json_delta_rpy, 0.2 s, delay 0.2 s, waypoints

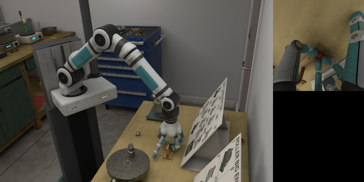R 586 257 13, 0 0 -100, 90 43 0, 18, tips 0 -18 132, 105 -34 136, 10 14 132, -10 13 132, -107 -34 135. Base. Camera 1330 -375 831, -75 47 -46, 56 83 -7

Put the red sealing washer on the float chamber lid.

{"arm": {"position": {"x": 0.9, "y": -0.1, "z": 0.2}, "rotation": {"roll": 0.2, "pitch": 0.1, "yaw": -0.3}, "grip": 0.09, "thumb": {"thumb_x": 0.0, "thumb_y": 0.9, "thumb_z": -0.3}, "index": {"index_x": -2.3, "index_y": 0.9, "index_z": 1.8}, "middle": {"middle_x": -1.2, "middle_y": -1.4, "middle_z": -1.3}, "ring": {"ring_x": 0.9, "ring_y": -0.9, "ring_z": 0.1}, "little": {"little_x": 3.7, "little_y": 0.9, "little_z": 2.8}}, "base": {"forward": 0.2, "left": -0.2, "turn_left": 0.0}}
